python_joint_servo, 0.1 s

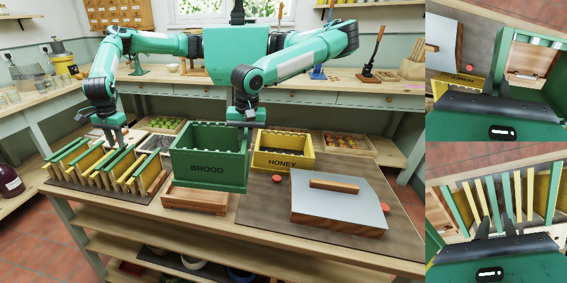R joints 104 34 -123 66 -69 73 26, 739 -320 183, 0 0 -100, 0 -100 0, 30. L joints 102 25 -110 76 -76 80 52, 699 147 221, -1 1 -100, 7 -100 -1, 14. Torso joints 663. Camera 1273 218 587, -81 -25 -52, -28 96 -4
right.servo_j([1.818, 0.587, -2.140, 1.155, -1.199, 1.273, 0.458])
right.gripper.move(0.030)
left.servo_j([1.788, 0.434, -1.911, 1.323, -1.323, 1.395, 0.901])
left.gripper.move(0.014)
torso.move(0.663)

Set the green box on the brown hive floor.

right.servo_j([1.819, 0.588, -2.140, 1.158, -1.199, 1.273, 0.459])
left.servo_j([1.758, 0.336, -1.926, 1.218, -1.305, 1.356, 0.900])
left.gripper.move(0.000)
